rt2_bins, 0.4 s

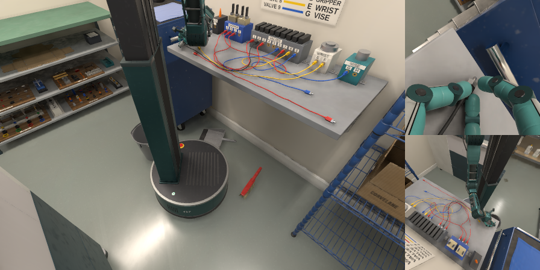R -33 447 899, -52 61 -60, 46 79 40, 9, tips 0 -10 149, 14 8 155, -10 6 150. Base. Camera 162 -794 1391, -5 69 -72, 100 4 -3

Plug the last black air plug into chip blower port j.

0 128 128 128 128 128 128 234 128 127 129 127 127 127 128 128 128 128 128 128
